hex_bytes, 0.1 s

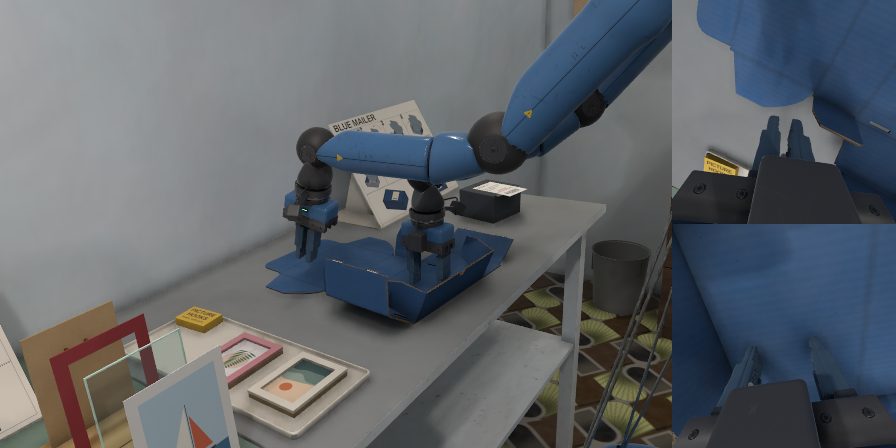R 148 521 1103, 0 100 0, -75 0 67, 55. L -92 442 1100, -18 97 17, 84 25 -49, 13. Base. Camera 535, -3 33 94, 100 8 0

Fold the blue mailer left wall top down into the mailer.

80080080080080080069F8448498667F3802898DC8800800800
